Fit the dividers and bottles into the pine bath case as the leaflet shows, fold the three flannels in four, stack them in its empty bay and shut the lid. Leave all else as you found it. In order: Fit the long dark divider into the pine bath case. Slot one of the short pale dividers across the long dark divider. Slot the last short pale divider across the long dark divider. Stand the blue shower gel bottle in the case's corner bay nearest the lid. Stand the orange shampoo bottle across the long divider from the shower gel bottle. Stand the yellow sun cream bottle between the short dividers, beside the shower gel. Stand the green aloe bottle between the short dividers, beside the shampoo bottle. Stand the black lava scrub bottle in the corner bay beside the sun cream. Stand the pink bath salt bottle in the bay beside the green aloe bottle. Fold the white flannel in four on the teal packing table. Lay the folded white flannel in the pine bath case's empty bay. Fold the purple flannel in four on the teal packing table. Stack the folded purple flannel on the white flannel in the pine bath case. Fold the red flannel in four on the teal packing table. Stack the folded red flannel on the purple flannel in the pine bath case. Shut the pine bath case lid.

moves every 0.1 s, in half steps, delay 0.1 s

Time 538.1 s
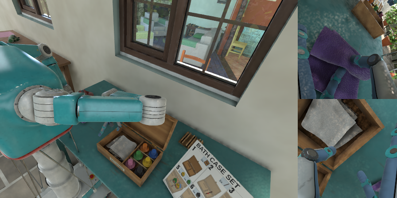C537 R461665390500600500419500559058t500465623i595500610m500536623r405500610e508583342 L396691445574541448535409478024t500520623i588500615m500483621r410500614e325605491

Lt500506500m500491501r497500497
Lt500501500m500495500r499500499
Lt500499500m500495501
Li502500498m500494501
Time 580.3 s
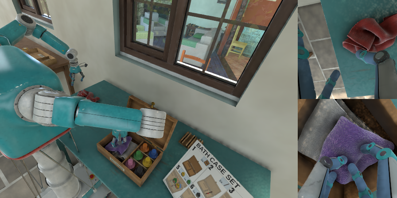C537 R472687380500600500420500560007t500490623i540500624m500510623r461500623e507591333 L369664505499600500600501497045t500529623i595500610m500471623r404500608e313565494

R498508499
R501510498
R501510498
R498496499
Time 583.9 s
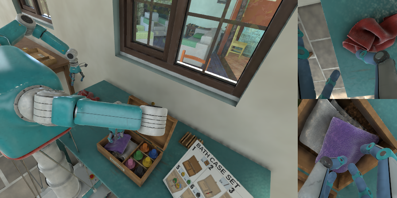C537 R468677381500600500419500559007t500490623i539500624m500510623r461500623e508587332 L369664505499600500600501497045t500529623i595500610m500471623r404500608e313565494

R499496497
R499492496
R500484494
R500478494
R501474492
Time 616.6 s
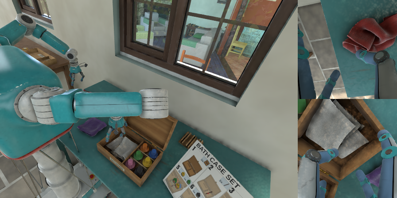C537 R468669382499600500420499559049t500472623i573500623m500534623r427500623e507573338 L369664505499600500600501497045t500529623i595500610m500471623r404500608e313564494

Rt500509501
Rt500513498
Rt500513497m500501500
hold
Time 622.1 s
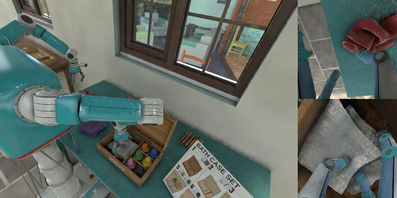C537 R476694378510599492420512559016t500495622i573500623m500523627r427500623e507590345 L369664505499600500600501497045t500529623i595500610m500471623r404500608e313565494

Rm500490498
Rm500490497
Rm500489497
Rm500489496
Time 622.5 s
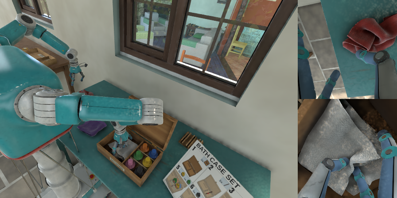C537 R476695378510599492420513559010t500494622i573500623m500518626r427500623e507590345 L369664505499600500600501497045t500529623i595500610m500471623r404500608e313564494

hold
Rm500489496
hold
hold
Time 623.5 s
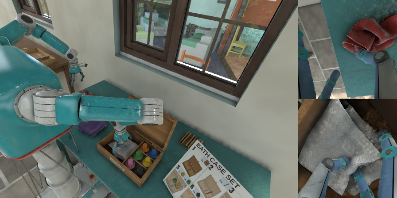C537 R476695378510599492420513559011t500495622i573500623m500519626r427500623e507590345 L369664505499600500600501497045t500529623i595500610m500471623r404500608e313564494

Rm500506499
Rm500506499
Rm500506499
Rm500505499
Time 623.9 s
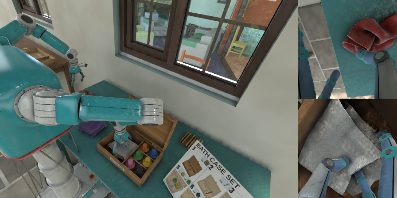C537 R476695378510599492420513559016t500495622i573500623m500524624r427500623e507590345 L369664505499600500600501497045t500529623i595500610m500471623r404500608e313564494

Rm500506499
Rm500507499
hold
hold
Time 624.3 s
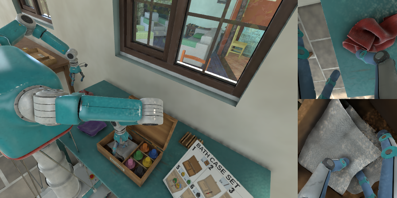C537 R476695378510599492420513559022t500495622i573500623m500530623r427500623e507590345 L369664505499600500600501497045t500529623i595500610m500471623r404500608e313564494

R500498500503500503500
R501496498508500509500
R501496498509500511500
R499496497509500511500
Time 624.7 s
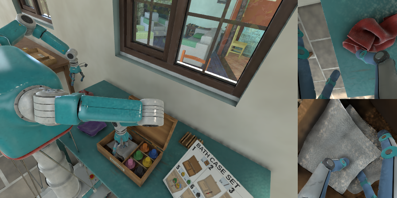C537 R476694378506600495420508559025t500495622i573500623m500533623r427500623e507589343 L369664505499600500600501497045t500529623i595500610m500471623r404500608e313564494

R498496499508500509500
hold
hold
Rt500501499m500497500
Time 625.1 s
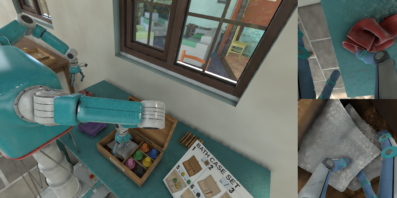C537 R476694378501600499420501559025t500495622i573500623m500533623r427500623e507588339 L369664505499600500600501497045t500529623i595500610m500471623r404500608e313564494

Rm500495501
Rm500495502
Rm500495502
Rm500495501
Rm500494501
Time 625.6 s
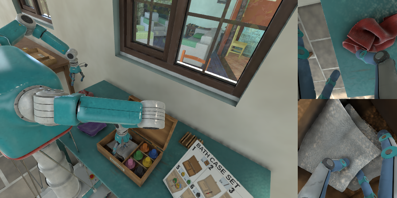C537 R476694378501600499420501559020t500496621i573500623m500528625r427500623e507588339 L369664505499600500600501497045t500529623i595500610m500471623r404500608e313564494

Rm500494501
Rm500494501
Rm500493500
Rm500492499
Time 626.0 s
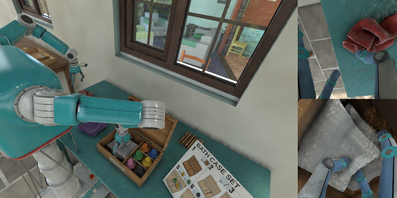C537 R476694378501600499419501559015t500495621i573500623m500523626r427500623e507588339 L369664505499600500600501497045t500529623i595500610m500471623r404500608e313564494

Rm500490498
Rm500490497
Rm500490497
Rm500490497
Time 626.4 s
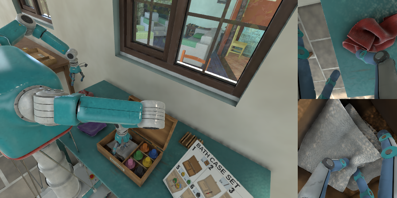C537 R476694378501600499419501559008t500495622i573500623m500516625r427500623e507588339 L369664505499600500600501497045t500529623i595500610m500471623r404500608e313564494

R501498498m500490497
Rm500490496
Rm500489496
hold
Rm500490496
hold
R501496498
R501492498
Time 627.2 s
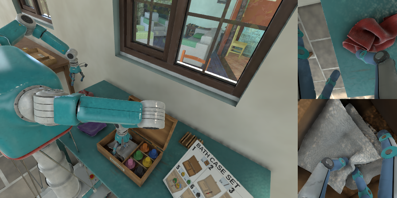C537 R476694378501600499420501559006t500494622i573500623m500513625r427500623e507588339 L369664505499600500600501497045t500529623i595500610m500471623r404500608e313564494

R501486498
R501480496
R504472495
R504466495502500501500
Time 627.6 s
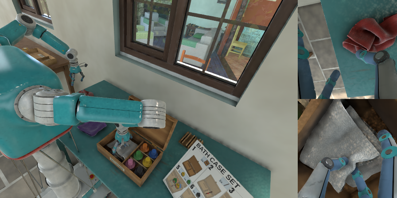C537 R476691377501600499420501559006t500493622i573500623m500512625r427500623e508586338 L369664505499600500600501497045t500529623i595500610m500471623r404500608e313565494

R506460496
R506456494
R506454494499500502500
R507454492
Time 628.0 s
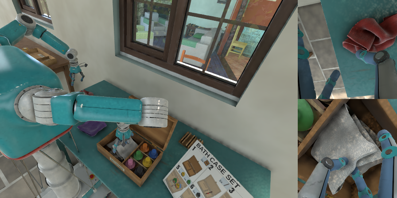C537 R478683376501600500420500559006t500493622i573500623m500512625r427500623e508580334 L369664505499600500600501497045t500529623i595500610m500471623r404500608e313564494

R507454492
R506456494
R504456495
R504454495
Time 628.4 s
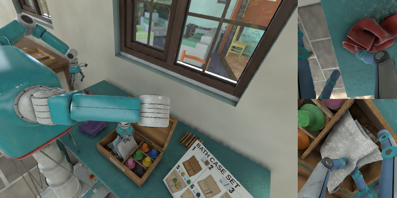C537 R479674375500600500420500560006t500493622i573500623m500512625r427500623e507573328 L369664505499600500600501497045t500529623i595500610m500471623r404500608e313565494

R503454497
R501454498
R498456499e494470487
R498458499e494474487
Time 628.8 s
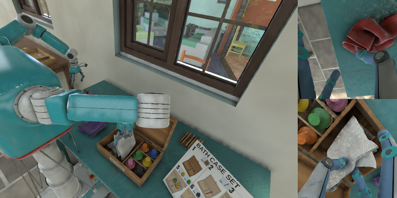C537 R480664375500600500420500560006t500493622i573500623m500512625r427500623e506567323 L369664505499600500600501497045t500529623i595500610m500471623r404500608e313565494

R496464501
R497470501
R498478499
R498484499
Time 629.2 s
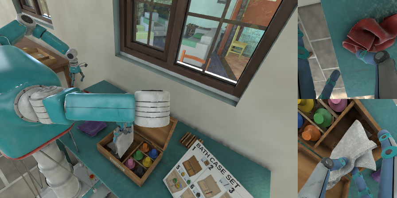C537 R480657375500600500420500560006t500493622i573500623m500512625r427500623e505563321 L369664505499600500600501497045t500529623i595500610m500471623r404500608e313564494

hold
hold
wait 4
R498494499
R496490501
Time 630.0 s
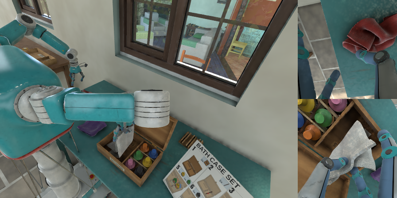C537 R479656375500600500420500560006t500493622i573500623m500512625r427500623e504562320 L369664505499600500600501497045t500529623i595500610m500471623r404500608e313564494

R493484502
R491478503
R487470506
R485462508
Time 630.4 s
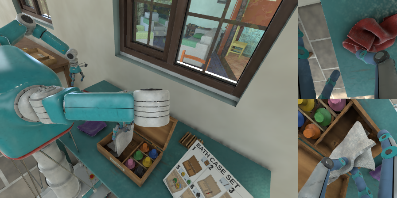C537 R478654376500600500420500560006t500493622i573500623m500512625r427500623e504561320 L369664505499600500600501497045t500529623i595500610m500471623r404500608e313564494

R482460509
R480458510
R477460513
R476460515
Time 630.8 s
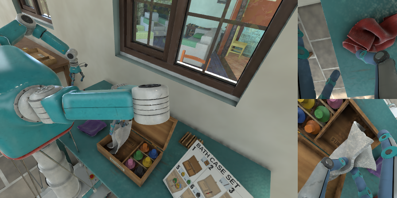C537 R475646378500600500420500560006t500493622i573500623m500512625r427500623e503558320 L369664505499600500600501497045t500529623i595500610m500471623r404500608e313564494

R475464517
R474466517
R472468516
R474472517e497480528
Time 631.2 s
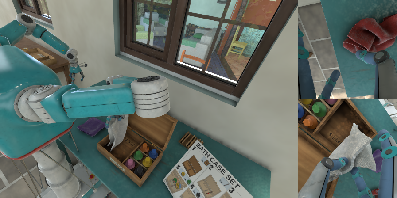C537 R470638382500600500420500560006t500493622i573500623m500512625r427500623e503555324 L369664505499600500600501497045t500529623i595500610m500471623r404500608e313564494

R476478515
R481482513
R487486506
R492490504
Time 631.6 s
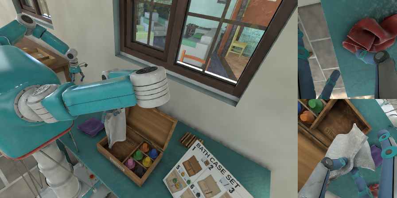C537 R465634385500600500420500560006t500493622i573500623m500512625r427500623e503552330 L369664505499600500600501497045t500529623i595500610m500471623r404500608e313564494

R496494501503500499500
hold
hold
hold
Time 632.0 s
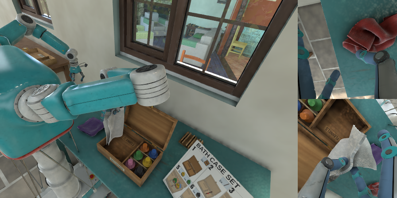C537 R464633386501600501420500560006t500493622i573500623m500512625r427500623e503551331 L369664505499600500600501497045t500529623i595500610m500471623r404500608e313564494

hold
hold
hold
hold
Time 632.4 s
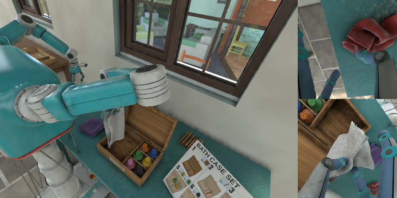C537 R464633386501600501420500560006t500493622i573500623m500512625r427500623e503551331 L369664505499600500600501497045t500529623i595500610m500471623r404500608e313564494

hold
hold
hold
hold
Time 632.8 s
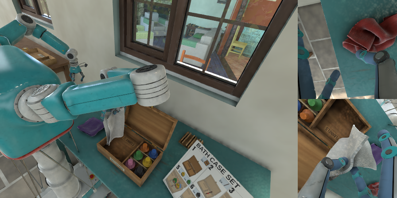C537 R464633386501600501420500560006t500493622i573500623m500512625r427500623e503551331 L369664505499600500600501497045t500529623i595500610m500471623r404500608e313564494

hold
hold
hold
hold
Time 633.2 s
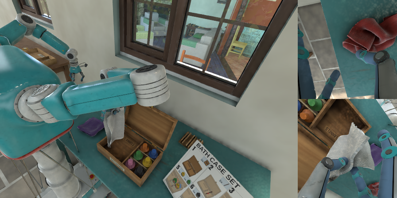C537 R464633386501600501420500560006t500493622i573500623m500512625r427500623e503551331 L369664505499600500600501497045t500529623i595500610m500471623r404500608e313564494

hold
hold
hold
hold
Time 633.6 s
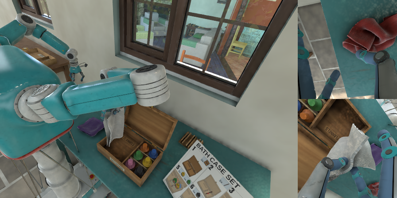C537 R464633386501600501420500560006t500493622i573500623m500512625r427500623e503551331 L369664505499600500600501497045t500529623i595500610m500471623r404500608e313564494

hold
hold
hold
hold
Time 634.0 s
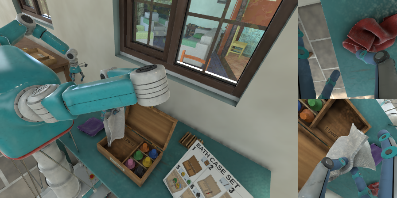C537 R464633386501600501420500560006t500493622i573500623m500512625r427500623e503551331 L369664505499600500600501497045t500529623i595500610m500471623r404500608e313564494

hold
hold
hold
hold
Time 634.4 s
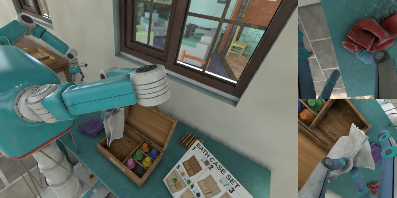C537 R464633386501600501420500560006t500493622i573500623m500512625r427500623e503551331 L369664505499600500600501497045t500529623i595500610m500471623r404500608e313564494

hold
hold
hold
hold
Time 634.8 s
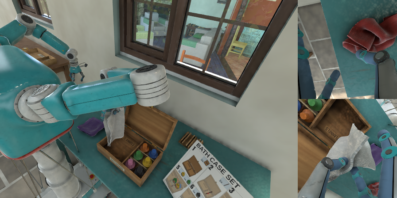C537 R464633386501600501420500560006t500493622i573500623m500512625r427500623e503551331 L369664505499600500600501497045t500529623i595500610m500471623r404500608e313564494

hold
hold
hold
hold
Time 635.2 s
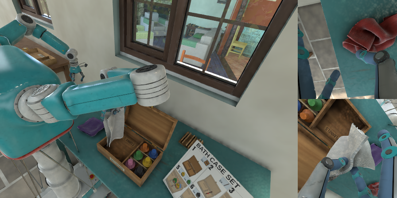C537 R464633386501600501420500560006t500493622i573500623m500512625r427500623e503551331 L369664505499600500600501497045t500529623i595500610m500471623r404500608e313564494

hold
hold
hold
hold
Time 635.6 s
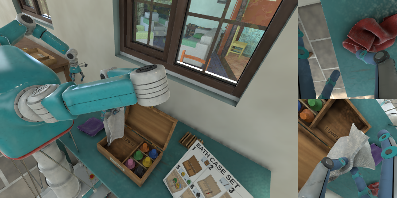C537 R464633386501600501420500560006t500493622i573500623m500512625r427500623e503551331 L369664505499600500600501497045t500529623i595500610m500471623r404500608e313564494

hold
hold
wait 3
R497498501
R495498503
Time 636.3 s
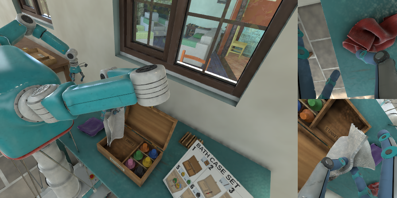C537 R464633386501600501420500560006t500493622i573500623m500512625r427500623e503551331 L369664505499600500600501497045t500529623i595500610m500471623r404500608e313564494

R492500504499500502500
R490500505
R489500507
R489500507
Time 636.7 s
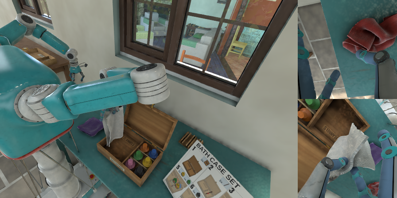C537 R462633387500600500420500560006t500493622i573500623m500512625r427500623e503552333 L369664505499600500600501497045t500529623i595500610m500471623r404500608e313564494

R492498506
R495498503
hold
hold
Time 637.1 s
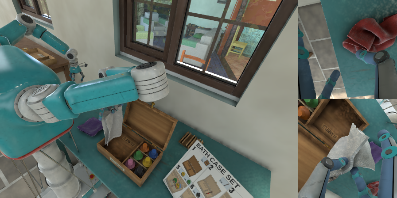C537 R461633388500600500420500560006t500493622i573500623m500512625r427500623e503551336 L369664505499600500600501497045t500529623i595500610m500471623r404500608e313564494

hold
hold
hold
R499498497
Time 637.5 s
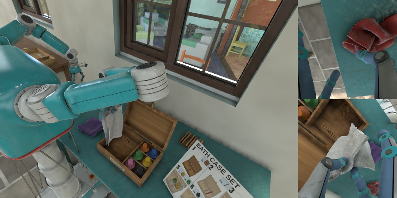C537 R461634388500600500420500560006t500493622i573500623m500512625r427500623e503552336 L369664505499600500600501497045t500529623i595500610m500471623r404500608e313564494

R501500496
R507504492
R512506489498500499500
R515510486
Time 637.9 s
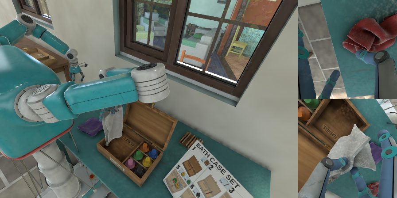C537 R462635387500600500420500560006t500493622i573500623m500512625r427500623e503552335 L369664505499600500600501497045t500529623i595500610m500471623r404500608e313564494

R518512485
R521514482
R521516480
R521518480
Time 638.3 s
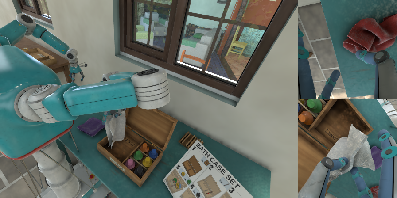C537 R466638384500600499420500560006t500493622i573500623m500512625r427500623e503554330 L369664505499600500600501497045t500529623i595500610m500471623r404500608e313564494

R521518482
R522518484
R523520482
R520520483
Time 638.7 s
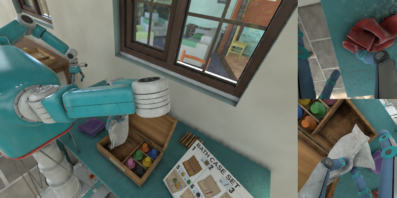C537 R471642380500600499420500560006t500493622i573500623m500512625r427500623e504556325 L369664505499600500600501497045t500529623i595500610m500471623r404500608e313564494

R518518485
R514514488
R512510489
R509506492
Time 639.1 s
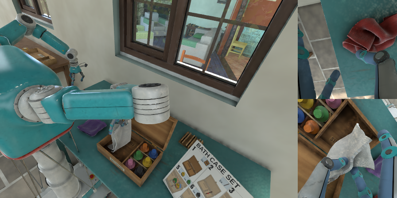C537 R475646377500600499420500560006t500493622i573500623m500512625r427500623e504559321 L369664505499600500600501497045t500529623i595500610m500471623r404500608e313564494

R504502495
hold
hold
hold
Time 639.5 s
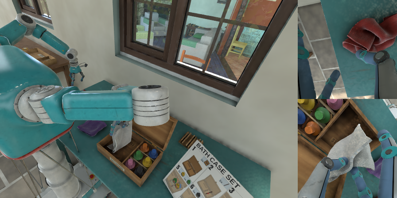C537 R476647377500600499420500560006t500493622i573500623m500512625r427500623e504559319 L369664505499600500600501497045t500529623i595500610m500471623r404500608e313564494

hold
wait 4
R501500498
R503502497
R506506494
